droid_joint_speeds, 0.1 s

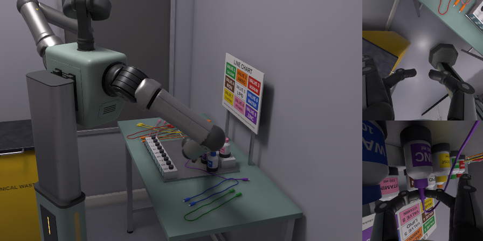R joints 44 50 -96 101 34 -30 -27, 622 -167 116, 89 27 -36, -27 96 3, 6, tips 0 -14 129, 23 84 143, 0 10 131, -23 84 143. L joints -2 124 -7 131 -60 20 -136, 355 430 316, 0 0 -100, 0 -100 0, 23, tips 0 21 129, 23 -100 131, 0 -19 131, -23 -100 131. Torso joints 879. Base. Camera -818 -1281 993, 69 62 -39, 68 -73 3

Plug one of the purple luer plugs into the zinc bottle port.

[0.04, 0.06, 0.03, 0.08, -0.06, -0.03, 0.01, 1.00, 0.000, 0.000, 0.000, 0.000, 0.000, 0.000, 0.000, 0.000, 0.000, 0.000, 0.000, 0.000, 0.00, 0.00, 0.00, 0.00, 0.00, 0.00, 0.00, 0.82, 0.000, 0.000, 0.000, 0.000, 0.000, 0.000, 0.000, 0.000, 0.000, 0.000, 0.000, 0.000, 0.000, 0.000, 0.000, 0.00]
